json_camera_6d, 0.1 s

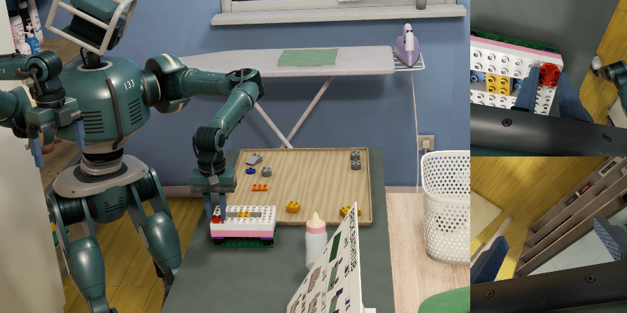R -406 -8 1648, 7 92 39, 62 -35 70, 110. L -48 148 1815, 7 91 41, -99 0 17, 24. Base. Camera 945, -7 -91 -40
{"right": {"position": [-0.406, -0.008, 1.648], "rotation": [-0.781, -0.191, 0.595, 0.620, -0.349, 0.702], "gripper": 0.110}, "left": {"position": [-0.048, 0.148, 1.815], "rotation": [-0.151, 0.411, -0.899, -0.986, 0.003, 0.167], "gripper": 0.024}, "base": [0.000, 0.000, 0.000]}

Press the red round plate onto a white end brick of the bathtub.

{"right": {"position": [-0.405, -0.008, 1.647], "rotation": [-0.781, -0.191, 0.594, 0.620, -0.349, 0.702], "gripper": 0.110}, "left": {"position": [-0.048, 0.148, 1.815], "rotation": [-0.146, 0.411, -0.900, -0.986, 0.011, 0.165], "gripper": 0.012}, "base": [0.000, 0.000, 0.000]}
